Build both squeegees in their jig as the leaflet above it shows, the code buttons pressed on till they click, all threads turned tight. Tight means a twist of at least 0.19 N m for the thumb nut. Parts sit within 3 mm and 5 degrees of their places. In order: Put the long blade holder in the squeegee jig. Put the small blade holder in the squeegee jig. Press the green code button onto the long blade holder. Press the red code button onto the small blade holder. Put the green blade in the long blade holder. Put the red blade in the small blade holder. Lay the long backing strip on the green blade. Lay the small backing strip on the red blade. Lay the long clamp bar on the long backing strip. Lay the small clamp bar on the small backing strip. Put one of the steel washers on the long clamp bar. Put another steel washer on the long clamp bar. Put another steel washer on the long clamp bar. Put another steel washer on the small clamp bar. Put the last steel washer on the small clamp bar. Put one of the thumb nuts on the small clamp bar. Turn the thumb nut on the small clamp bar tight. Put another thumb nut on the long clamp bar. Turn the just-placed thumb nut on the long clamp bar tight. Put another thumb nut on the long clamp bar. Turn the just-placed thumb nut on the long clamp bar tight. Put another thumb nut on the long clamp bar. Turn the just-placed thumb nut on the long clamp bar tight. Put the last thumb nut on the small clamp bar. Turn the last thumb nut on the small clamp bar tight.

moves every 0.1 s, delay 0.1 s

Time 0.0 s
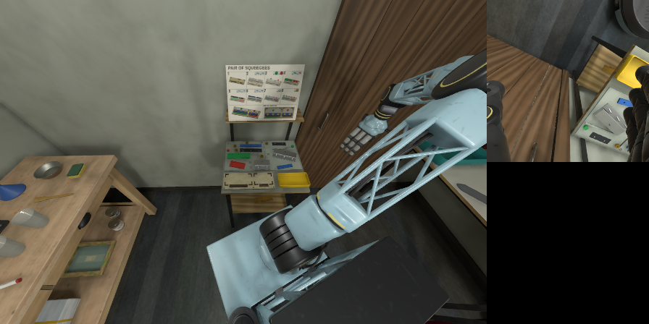C551 R662657409500600501410501457152t500408676i530590678m500590678r470590678e613534319

hold
Ri500503499r500503499
Ri500513494r500513494
Ri500520490r500520490
Ri500528483r500528483
Ri500522485r500522485
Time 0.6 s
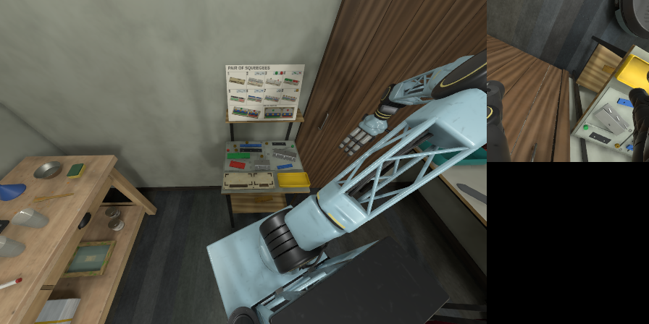C551 R662657409500600501410501457152t500408676i530606671m500590678r470606671e613534319

Ri500512491r500512491
Ri500506495r500506495
Ri500503497r500503497
hold
R494504503500504500500t500504500m500497500
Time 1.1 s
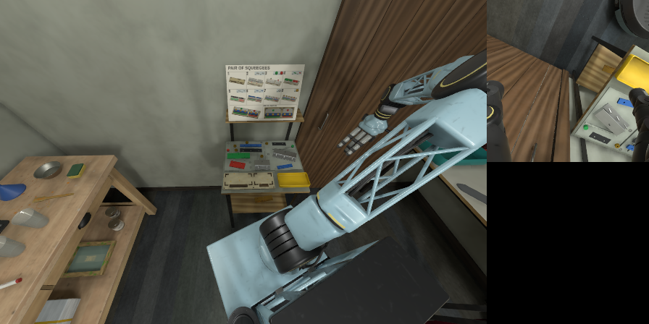C551 R662657409500600501410501457152t500407676i530623659m500590678r470623659e613534319

R485510508501511500500t500507500m500493500
R473519515501521500500t500510500m500490500
R463527520502529500500t500510500m500490500
R456532524502534500500t500510499m500490499
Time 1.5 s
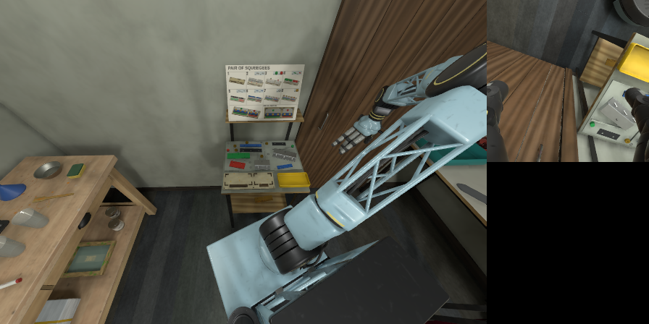C551 R658660411500600501406501467148t500413676i530621660m500585679r470621660e610534322

R453533526502536500500t500508499m500490499
R453533526502536501500t500507500m500489500
R453534525503537501500t500506500m500490500
R454534525503537501500t500507500m500489500
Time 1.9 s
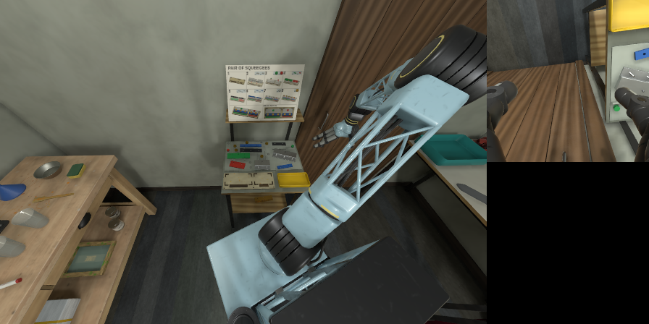C551 R641673421501600504401500515123t500424676i530621660m500571678r470621660e602535336

R452533525503536501500t500508500m500489500
R452534526502536502500t500508500m500488500
R453534525503536502500t500508500m500488500
R453534526503536502500t500508499m500488497
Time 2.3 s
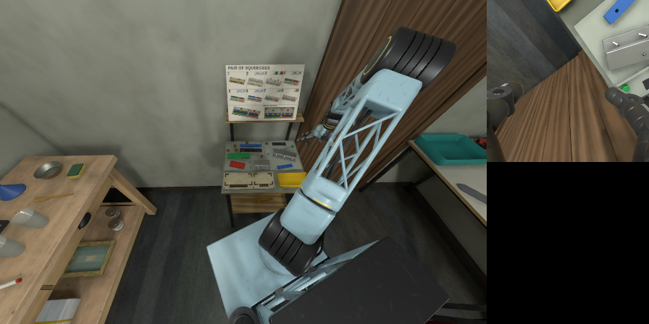C551 R619689433501600507427496568100t500433676i530621660m500556678r470621660e591538351

R452533526503536502500t500509500m500489492
R452534526503537503500t500509500m500489488
R453534525503537503500t500510500m500492488
R455533525503535503500t500509500
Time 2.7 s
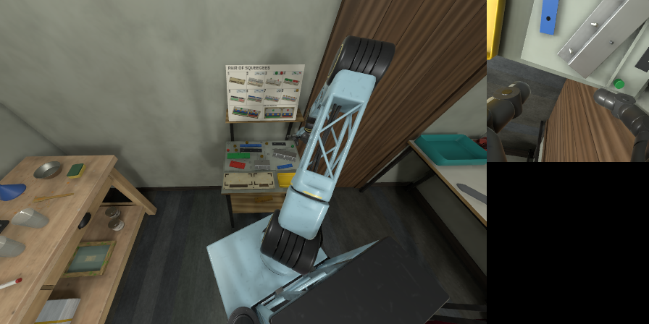C551 R600703444502600510472491596075t500442676i530621660m500541670r470621660e576545367

R455531525504534503500t500510496m500497494
R462527520503528503500t500510490
R472520514502521502500t500511486
R485511508502512501500t500510488m500499499
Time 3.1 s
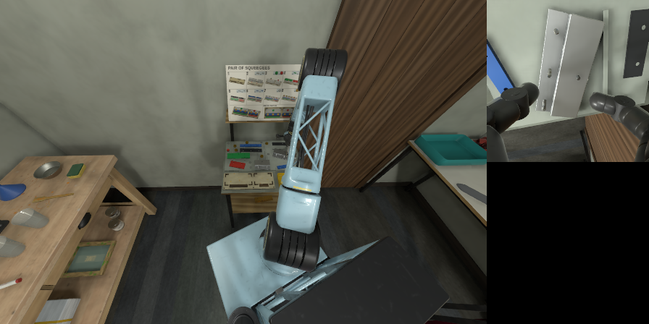C551 R584715452502599512516488598060t500452674i530621660m500535662r470621660e561554380

Rt500507499i500502498m500494498r500502498
R499500500t500497502i500504497m500501500r500504496
Rt500499497m500501500r500504496
R500500500500500500500t500499496m500503501
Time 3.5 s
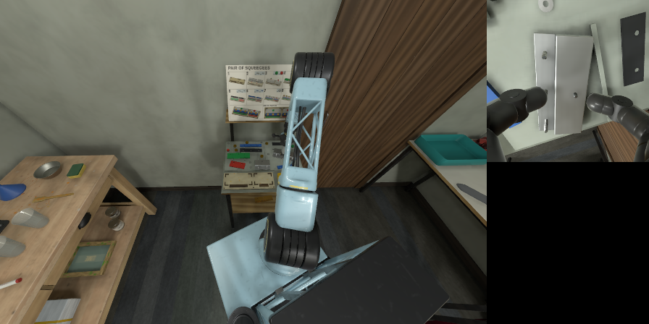C551 R578719455503599514530486594045t500463664i530621660m500532659r470620661e556556382

R501506502t500502494r500505496
R502516506500501501500t500501497
R502524508
R502524506
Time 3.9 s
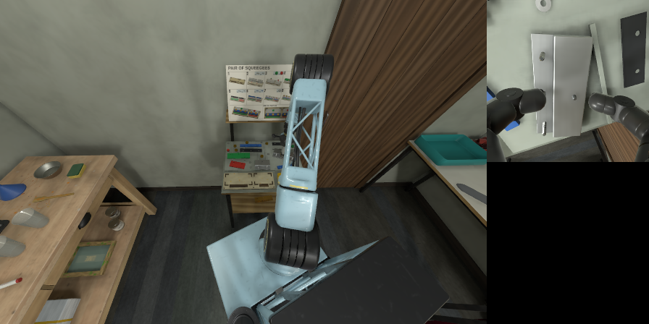C551 R578720456503599514531486594048t500463659i530624657m500534660r470622659e557558384

R500516503
hold
R500501500
Rt500499501m500499500
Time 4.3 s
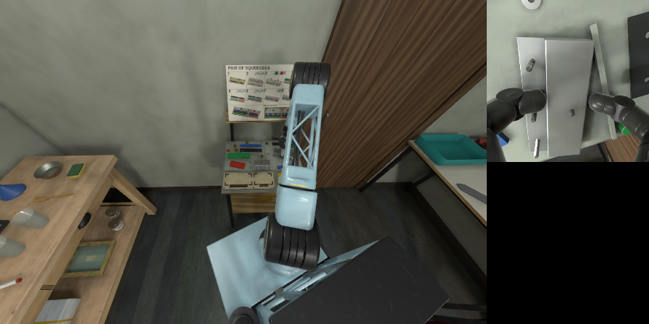C551 R579729458502599513531487594047t500464658i530625657m500534660r470625657e559564387

Rt500503500m500496500
Rt500507500m500493500
Rt500510500m500495500
Rt500498500m500499500
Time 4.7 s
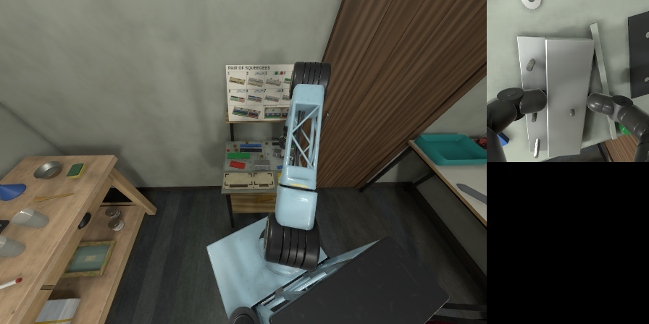C551 R579729458502599513531487594042t500465658i530625657m500531660r470625657e559564387

Rt500506498i500497503m500491496r500497502
Rt500511495i500493506m500482492r500494505
Rt500515494i500493506m500477489r500493506
Ri500492506r500492506
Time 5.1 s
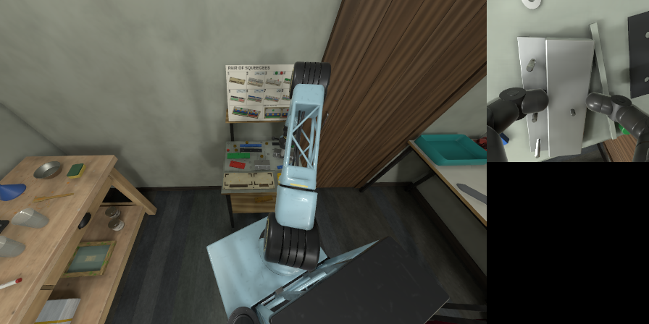C551 R579729458502599514531487594041t500466658i530622659m500531661r470622659e559564387

Rt500515494i500492506r500492506
R500499500i500492506r500492506
R500498500i500492505r500492505
R500497500i500492505r500492505
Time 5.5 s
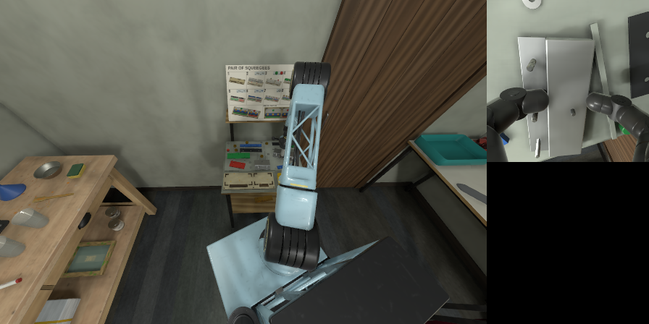C551 R579728458502599513531487594041t500467658i530612667m500531661r470613666e559564387

R500497500i500493505r500492505
Ri500492504r500492505
R500498500i500496502r500492505
Ri500500499r500494503
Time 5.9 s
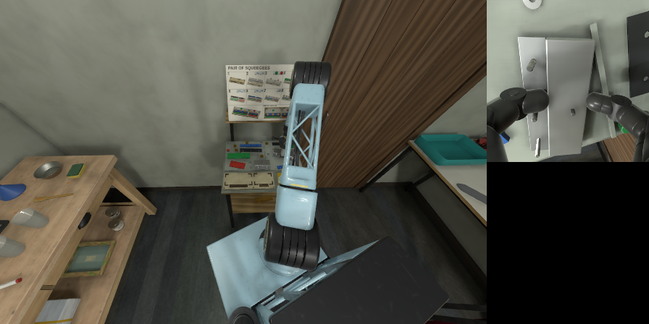C551 R579728458502599513531487594041t500467659i530604673m500531661r470603672e559564387

Ri500497501
hold
Ri500494503r500498501
hold
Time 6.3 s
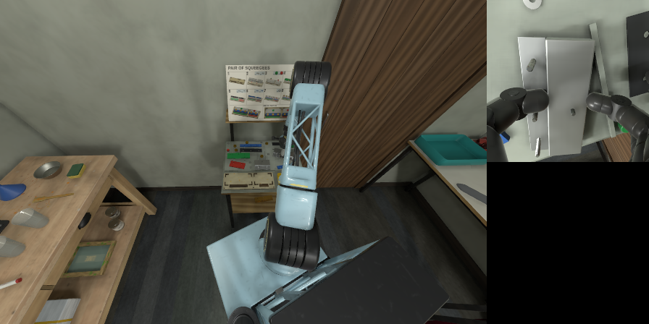C551 R579728458502599514531487594041t500467659i530599674m500531661r470597675e559563387

hold
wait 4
R500498500
R500495500
R500490499
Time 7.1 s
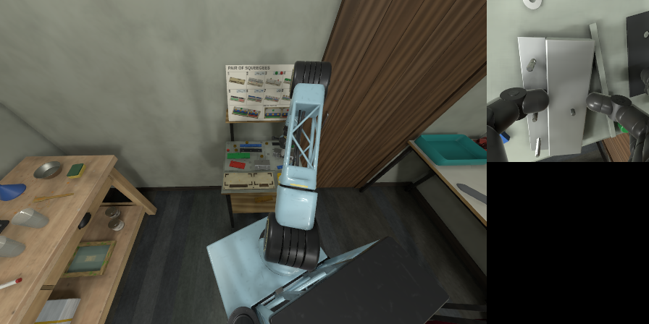C551 R579728458502599514531487594041t500467659i530596676m500531661r470596676e559563386

R500484498
R500480496
R500482496
hold
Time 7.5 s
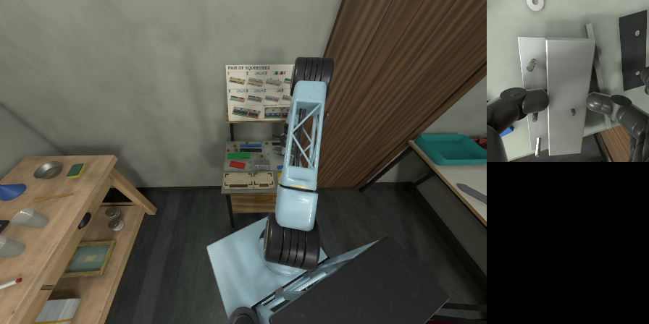C551 R579722457502599514531486594041t500467659i530596676m500531661r470595676e558559384

hold
hold
R498499499
R488498492500499500500
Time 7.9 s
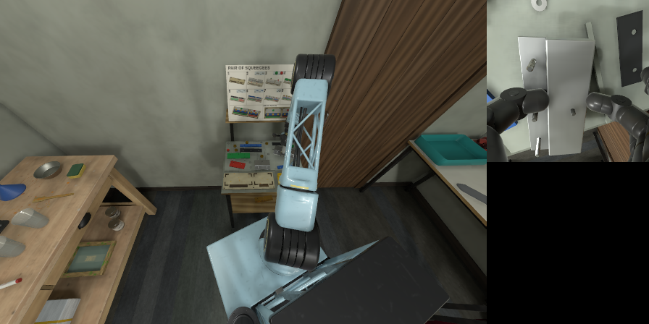C551 R579720457502599514531486594041t500467659i530596676m500531661r470595676e558558383

R475497485500497500500
R460496475500495499500
R449494468499494499500
R442494464499494499500
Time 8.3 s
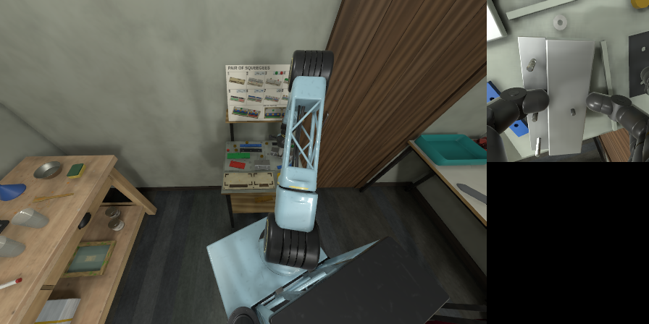C551 R570719451502599514528486595041t500467659i530596676m500531661r470596676e553553381

R441494464500494500500
R442495463500493500500
R442495463499493500500
R441494463499493499500
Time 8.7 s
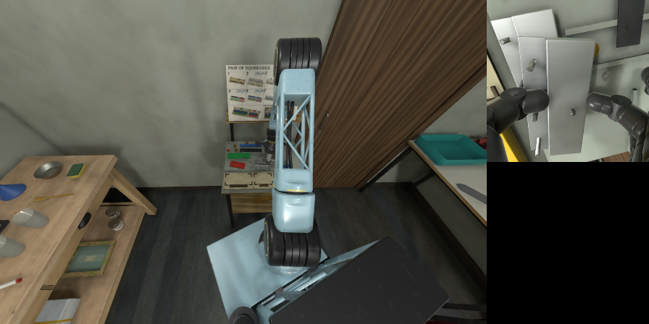C551 R546717436501599514519486597041t500467659i530596676m500531661r470595676e539545375

R441494463499494499500
R442494463499494500500
R442495464499493500500
R442495464499493500500
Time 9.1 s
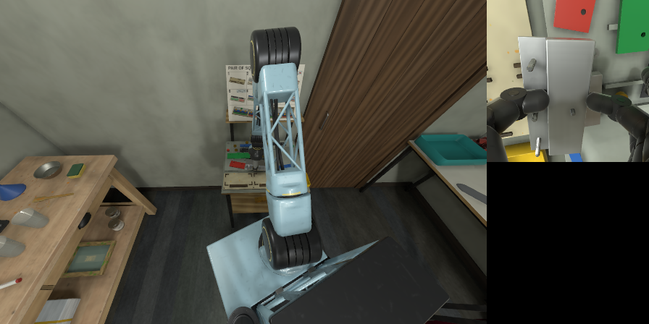C551 R522715421500599514510486599041t500467659i530596676m500531661r470595676e523539369

R442497464500493500500
R447507467500494500500
R456520472499495499500
R473528483
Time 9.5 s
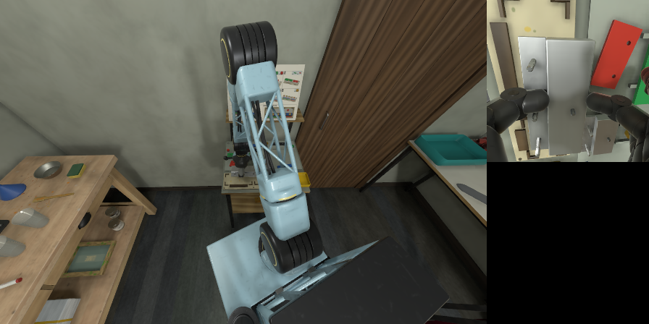C551 R499715407499599515500485599041t500467659i530596676m500531661r470595676e505537362

R489526494
R500516499500500501500
hold
hold
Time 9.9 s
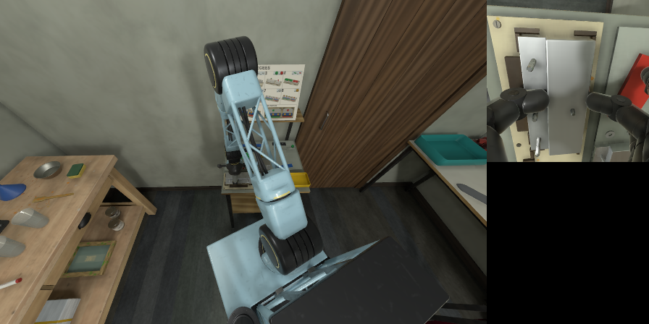C551 R492725402500599513498487599041t500467659i530596676m500531661r470595676e497544365

hold
R501504501
R501507501
R500506500
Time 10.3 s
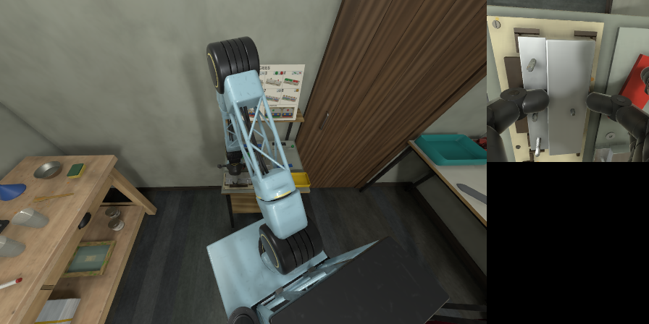C551 R492726402499599514498486599041t500467659i530596676m500531661r470595676e498545366

hold
hold
hold
R500501500
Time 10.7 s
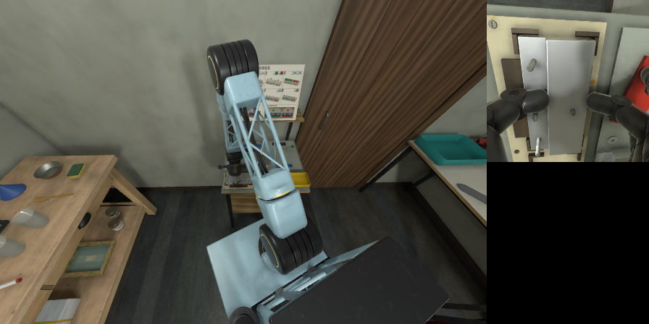C551 R492727402499599513498486599041t500467659i530596676m500531661r470595676e498546368

R500503500
hold
hold
R500501500t500511495i500499500m500482492
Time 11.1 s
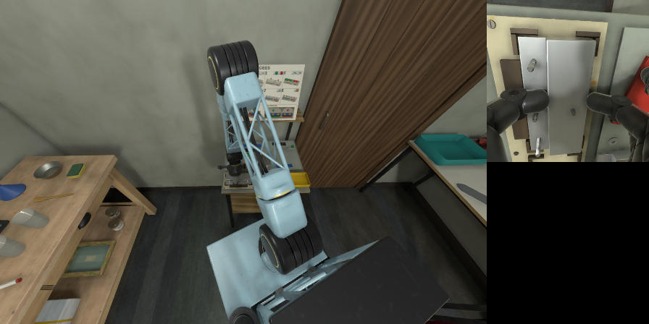C551 R492728402499599513498487599041t500467658i530596676m500531661r470595676e498547368

Rt500504499m500493498
Rt500499500i500501500m500500501
Ri500501500m500501500
Rt500499500
Rt500498500m500502500
Rt500496500m500504500
Rt500496500m500505500
Rm500503500
